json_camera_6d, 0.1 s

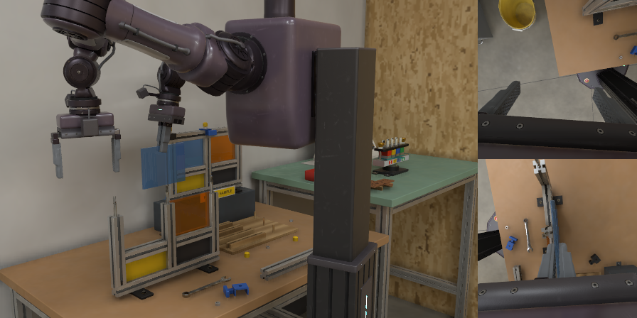R -219 -32 1465, -14 99 3, -70 -12 70, 5. L -325 22 1113, 1 98 18, 87 -10 49, 110. Base. Camera 1344, -1 -98 -19
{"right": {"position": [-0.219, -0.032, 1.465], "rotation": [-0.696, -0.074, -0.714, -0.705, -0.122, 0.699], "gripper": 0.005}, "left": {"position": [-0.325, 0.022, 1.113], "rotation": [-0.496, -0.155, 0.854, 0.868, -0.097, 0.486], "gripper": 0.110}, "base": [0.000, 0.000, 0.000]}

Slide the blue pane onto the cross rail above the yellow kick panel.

{"right": {"position": [-0.244, -0.052, 1.413], "rotation": [-0.691, -0.078, -0.718, -0.709, -0.119, 0.695], "gripper": 0.000}, "left": {"position": [-0.325, 0.022, 1.113], "rotation": [-0.496, -0.154, 0.854, 0.868, -0.097, 0.487], "gripper": 0.110}, "base": [0.000, 0.000, 0.000]}
